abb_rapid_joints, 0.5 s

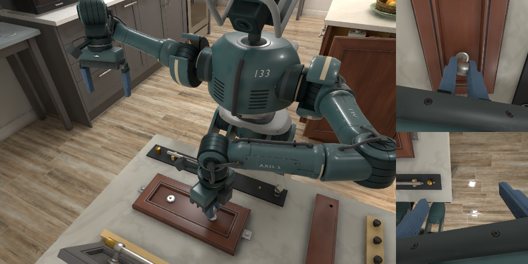R joints 152 73 -116 117 -62 106 -149, 335 -326 237, 13 4 -99, 24 -97 -1, 110. L joints 97 25 -93 98 96 -88 -31, 446 63 48, 0 0 -100, -97 24 0, 16. Torso joints 254. Base. Camera 785 215 627, -67 -37 -65, -47 88 -2
T_ROB_R: MoveAbsJ [152.2,73.1,-115.8,117.3,-62.3,105.6,-148.6], vmax, fine, tool0;
T_ROB_R: g_MoveTo 110.0;
T_ROB_L: MoveAbsJ [96.7,25.4,-93.4,98.2,95.9,-88.5,-31.1], vmax, fine, tool0;
T_ROB_L: g_MoveTo 15.9;
Set_torso [254.3];
Set_base [0.0,0.0,0.0];

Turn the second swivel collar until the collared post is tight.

T_ROB_R: MoveAbsJ [152.3,73.1,-115.7,117.2,-62.3,105.6,-148.6], vmax, fine, tool0;
T_ROB_L: MoveAbsJ [94.8,25.6,-91.1,98.3,94.5,-90.3,-97.5], vmax, fine, tool0;
T_ROB_L: g_MoveTo 9.5;
Set_base [0.1,0.2,0.0];
